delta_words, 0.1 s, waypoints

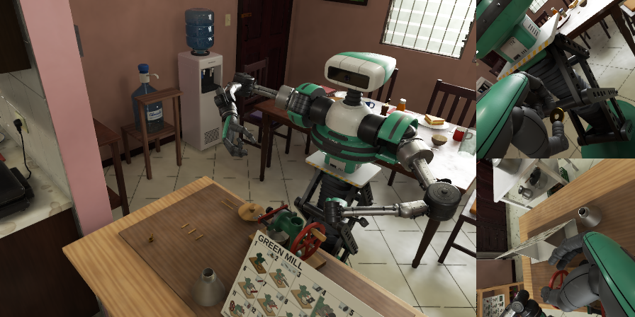R 55 567 1010, 78 23 -59, -59 60 -54, 33, tips 15 23 125, 24 71 125, 6 71 125, -10 40 66, -21 39 59. L 411 862 986, 11 95 29, -43 31 -85, 10, tips 17 -29 107, 18 -64 108, 6 -45 64, -10 -42 57, -21 -41 52. Base. Camera 1026, 2 52 85, 100 -4 0

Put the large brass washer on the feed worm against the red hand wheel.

R up 1 tipaway 0 close 1t500500500i500499500m500500500r500500499l500500500 L right 1 up 7 near 9 tipaway 12 ccw 12 tipright 6 close 10t499497498i501505498m500500500r500501500l500500500 B500500500
